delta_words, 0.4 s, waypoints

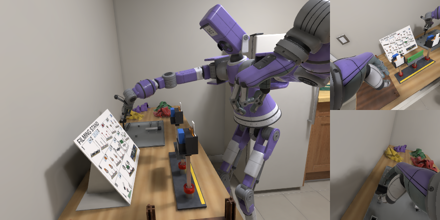R -320 354 1207, -37 93 -1, -3 0 100, 40, tips 15 19 124, 24 74 125, 6 75 125, -10 40 66. L 203 123 443, 2 97 26, 100 0 -6, 13, tips 15 -33 124, 24 -60 126, 6 -61 125, -10 -40 66. Base. Camera 1283, -2 25 97, 100 6 0

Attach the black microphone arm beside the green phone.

R down 16 tipaway 0t500500500i500501499r500500500 L right 0 close 1i500499500r500500500 B500500500
